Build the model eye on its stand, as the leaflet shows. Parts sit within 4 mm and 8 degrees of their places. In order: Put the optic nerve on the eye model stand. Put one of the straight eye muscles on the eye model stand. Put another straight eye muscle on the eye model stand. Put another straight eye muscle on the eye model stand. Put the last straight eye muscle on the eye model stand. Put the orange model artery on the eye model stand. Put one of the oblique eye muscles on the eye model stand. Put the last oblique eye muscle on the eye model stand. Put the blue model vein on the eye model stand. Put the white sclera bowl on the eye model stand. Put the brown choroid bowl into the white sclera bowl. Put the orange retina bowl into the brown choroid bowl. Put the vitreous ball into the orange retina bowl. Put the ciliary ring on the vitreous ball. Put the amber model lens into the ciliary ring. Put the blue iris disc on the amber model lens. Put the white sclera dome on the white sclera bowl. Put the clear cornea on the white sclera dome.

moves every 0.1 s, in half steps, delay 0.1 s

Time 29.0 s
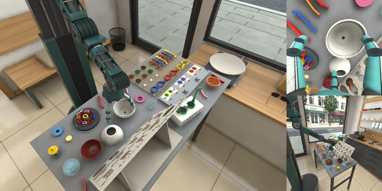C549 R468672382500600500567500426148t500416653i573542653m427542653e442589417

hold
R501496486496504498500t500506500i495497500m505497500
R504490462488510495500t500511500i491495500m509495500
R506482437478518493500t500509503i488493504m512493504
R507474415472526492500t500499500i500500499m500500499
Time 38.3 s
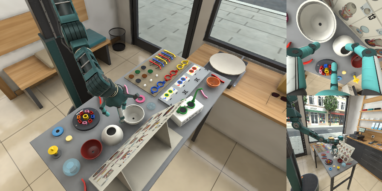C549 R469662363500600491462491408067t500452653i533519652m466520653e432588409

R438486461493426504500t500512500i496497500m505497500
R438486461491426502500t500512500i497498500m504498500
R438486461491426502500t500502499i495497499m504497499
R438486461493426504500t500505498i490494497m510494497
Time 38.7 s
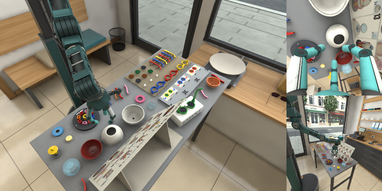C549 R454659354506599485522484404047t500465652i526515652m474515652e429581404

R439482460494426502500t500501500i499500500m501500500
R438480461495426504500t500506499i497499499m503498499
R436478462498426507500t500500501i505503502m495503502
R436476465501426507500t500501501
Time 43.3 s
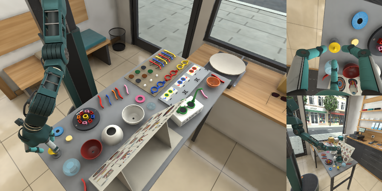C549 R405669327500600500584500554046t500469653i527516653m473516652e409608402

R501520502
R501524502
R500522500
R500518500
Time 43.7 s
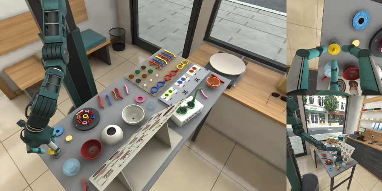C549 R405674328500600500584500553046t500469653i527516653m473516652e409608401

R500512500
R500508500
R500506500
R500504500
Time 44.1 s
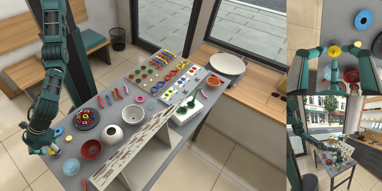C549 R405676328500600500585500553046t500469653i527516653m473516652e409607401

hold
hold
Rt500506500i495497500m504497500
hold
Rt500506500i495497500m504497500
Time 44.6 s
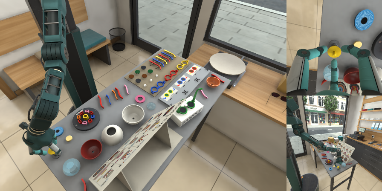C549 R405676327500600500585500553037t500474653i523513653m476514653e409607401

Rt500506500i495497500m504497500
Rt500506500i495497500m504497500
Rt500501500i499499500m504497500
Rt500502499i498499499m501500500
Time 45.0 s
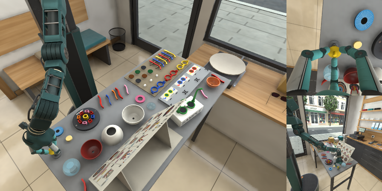C549 R405675327500600500585500553029t500478653i520512653m480511653e409607401

Rt500505498i494496497m505497498
Rt500509497i489494496m509495496
hold
Ri490494496m509495496
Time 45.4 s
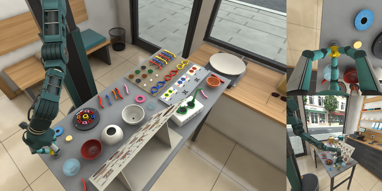C549 R405675328500600500585500553024t500481652i518511653m481511652e409607401

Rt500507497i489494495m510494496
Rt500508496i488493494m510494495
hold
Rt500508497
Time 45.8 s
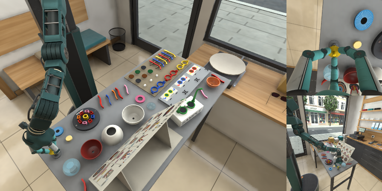C549 R405675328500600500585500553024t500481652i518511653m481511652e409607401

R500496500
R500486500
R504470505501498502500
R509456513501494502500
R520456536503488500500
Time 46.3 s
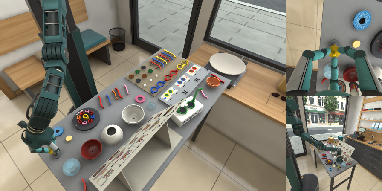C549 R406671328499600501584500554024t500481652i518510653m481511652e410610403

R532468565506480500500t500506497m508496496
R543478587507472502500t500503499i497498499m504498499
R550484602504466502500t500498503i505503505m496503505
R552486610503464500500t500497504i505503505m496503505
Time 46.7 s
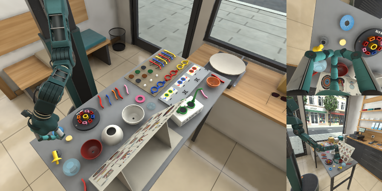C549 R413664343498600503574499567002t500490649i507504647m492505648e412625417

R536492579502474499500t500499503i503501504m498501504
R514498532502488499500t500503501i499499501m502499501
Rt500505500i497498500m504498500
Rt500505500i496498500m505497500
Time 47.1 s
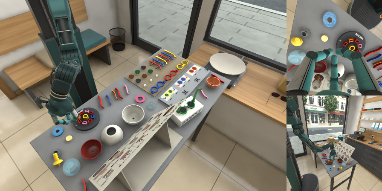C549 R419663356498600503563499578005t500490652i510506652m490506652e413631425

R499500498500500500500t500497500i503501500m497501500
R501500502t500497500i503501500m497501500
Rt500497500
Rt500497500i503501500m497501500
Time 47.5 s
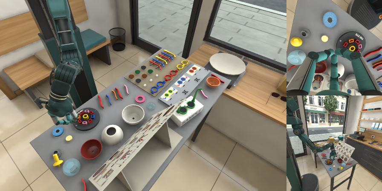C549 R419663356498600503562499578008t500489652i511506652m489506652e413631425

Rt500497500
Rt500497500i503501500m497501500
Rt500497500i503501500m497501500
Rt500497500
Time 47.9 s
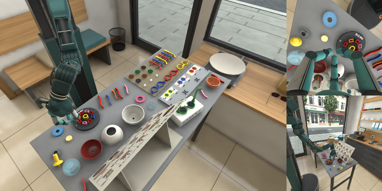C549 R419663356498600503563499578015t500485653i514508652m486508652e413631425

Rt500497500i503501500m497501500
Rt500497500
Rt500497499i503502499m497501499
Rt500497499i503502500m497501500
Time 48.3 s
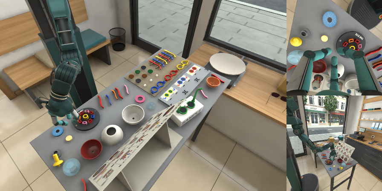C549 R419663356498600503563499578021t500481652i516509652m483510652e413631425

Rt500497499i504502500m497502500
Rt500496500i504503501m496502501
R506502500498510494500t500495500m496502500
R511506498494522487500t500494500
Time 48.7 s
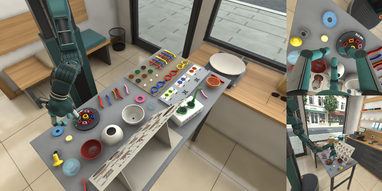C549 R420663356500600502565498576031t500476652i521512652m479512652e413631425

R517510496490536479500t500494500
R522512495486546475500t500493501
R525512495485552470500t500493501
R526512494484556469500t500493501
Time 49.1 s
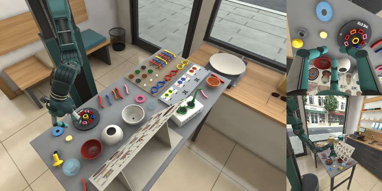C549 R424665355514599493582493557037t500469652i521512652m478513652e412633427

R526512491484556469500t500493500
R528512492485556470500t500494500
R525510495488550474500t500494500
R522508495489544475500t500493500
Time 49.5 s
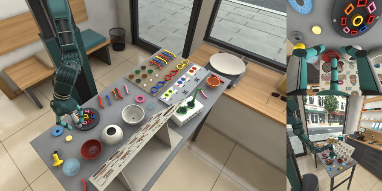C549 R431668352529591470595475518044t500460653i521512652m478513652e411635431

R519506497492536481500t500494500
R514504498494526487500
R507502499496514493500
hold
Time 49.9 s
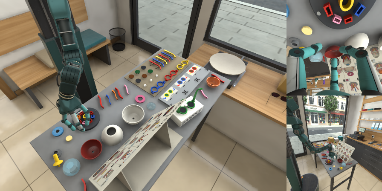C549 R434669351532586460594465500047t500454652i521512652m478513652e411636433

R500500500
R500500500502500499500
hold
hold
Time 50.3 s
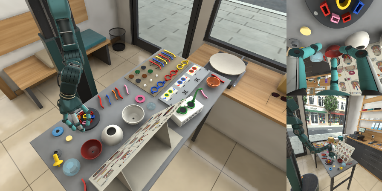C549 R434669351533586460593464499047t500454652i521512652m478513652e411636433

hold
B503500494
B509500483
B516500469
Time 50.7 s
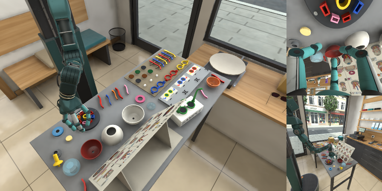C549 R433668351532586460593464499047t500454652i521512652m478513652e411636431

B522499457
R500504494 B528499445
B533498437
B536498430
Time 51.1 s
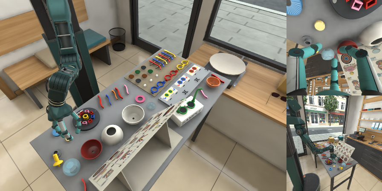C549 R420669337526586456592464486047t500454652i521512652m478513652e409636419

R498500499 B538497426
B539497424
B539497425
B538497428
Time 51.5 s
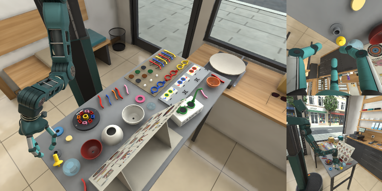C549 R391669317514586451586464463048t500454652i521512652m478513652e403636401

B536498432
B532498440
B527498448
B522499458
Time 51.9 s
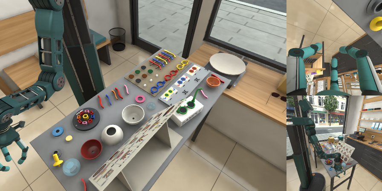C549 R370669308506586449578464449048t500454652i521512652m478513652e395636388

B515499472
R501498502 B508499484
R503498503
hold
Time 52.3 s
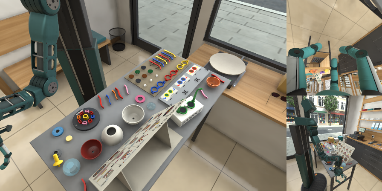C549 R361669305502586449574464443048t500454652i521512652m478513652e392636384

hold
hold
hold
R505502495495514497500
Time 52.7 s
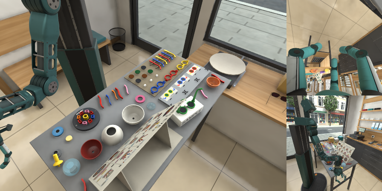C549 R361669306502586449574464443048t500454652i521512652m478513652e392636384

R513502495487532493500
R522504495480548489500
R524504493476558487500
R526502491475564484500
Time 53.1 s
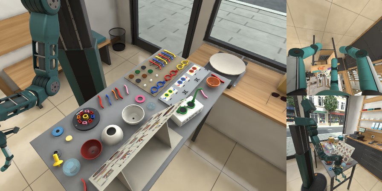C549 R364669304492580440555454431048t500454652i521512652m478513652e395638387

R528502492473568484500
R530500494473570484500
R529500496473570484500
R531498497473570482500
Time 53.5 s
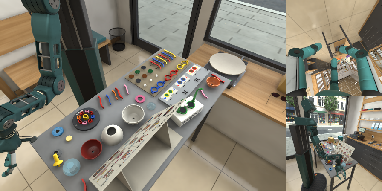C549 R370669303466568436505433426048t500454652i521512652m478513652e400639389

R531496499476570480500
R533496501478570481500
R534496503480570479500
R537496508482572478500
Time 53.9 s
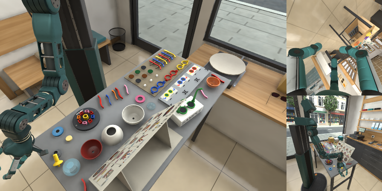C549 R377668303444565448461425447048t500454652i521512652m478513652e404638386

R537492510485572476500
R538492512487572477500
R537494516487572477500
R541496519489572477500
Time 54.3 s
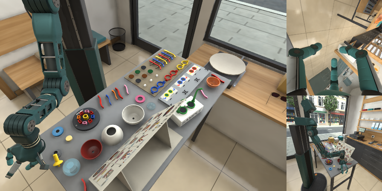C549 R384667306435570471432429480048t500454652i521512652m478513652e407635381

R541498519489572477500
R543498520489572477500
R545498520489572475500
R545500520491572476500
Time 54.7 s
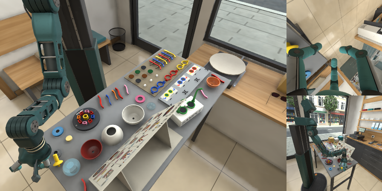C549 R393667311440580499423442526048t500454652i521512652m478513652e409633378

R543500520493572474500
R543500520495572474500
R541502517495570474500
R537506516497564475500
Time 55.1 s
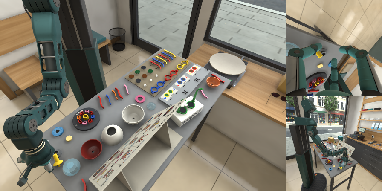C549 R404667316465591523442459570048t500454652i521512652m478513652e409632376

R532510513499556477500
R523522509501540486500
R513530505502524492500
R507522504501512496500
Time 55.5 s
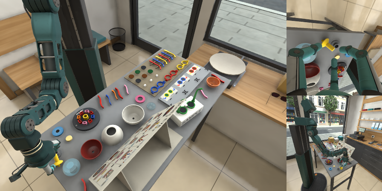C549 R410671318484594531460465585048t500454652i521512652m478513652e408633377

hold
R500502500
hold
hold
R500502502498496500500
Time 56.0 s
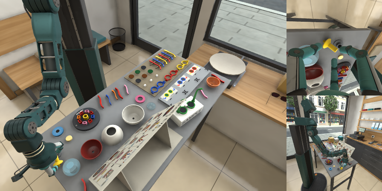C549 R411673318486594532463465586048t500454652i521512652m478513652e408633378

R500506502498494498500
R500514502
R500522500500498500500
R500524500
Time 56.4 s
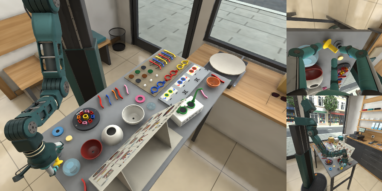C549 R410675319486594531460466585048t500454652i521512652m478513652e408634379

R500522500
R500518500
R500514500
R500510500
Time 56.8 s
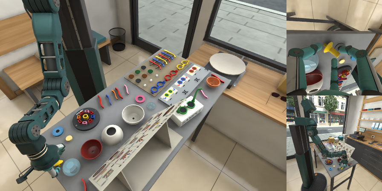C549 R410680319486594531460466585048t500454652i521512652m478513652e408635380

R500506500
hold
hold
hold
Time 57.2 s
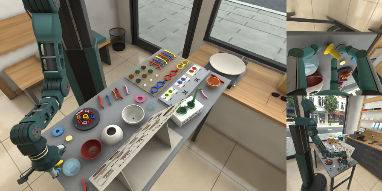C549 R410681319486594531460466585048t500454652i521512652m478513652e408635380

Ri497499501m503499501
Ri494497498m506497498
hold
Ri494497498m506497498
Ri494497497m506497497
Ri494497497m506497497
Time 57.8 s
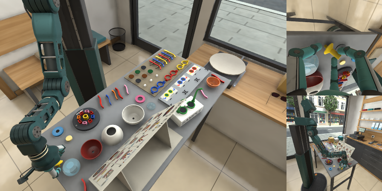C549 R410681319486594531460466585037t500454653i515508650m485509650e408635380

Ri494497497m506497497
hold
hold
R500496500i495497497
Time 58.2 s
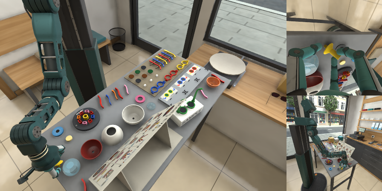C549 R410681319486594531460466585036t500454653i514508650m485508650e408635380

R500492500
R500486500
R500480500
R500474500
